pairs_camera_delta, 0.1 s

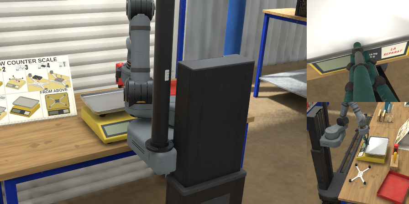R -106 22 1670, -13 84 53, 53 -39 75, 11. Base. Camera 768, 3 -93 -37

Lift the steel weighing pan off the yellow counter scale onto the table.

position x=+0 y=-3 z=-1 rotation rx=+1.1 ry=-0.1 rz=+0.4 grip=-11 | base forward=+0 left=+0 turn_left=+0.0
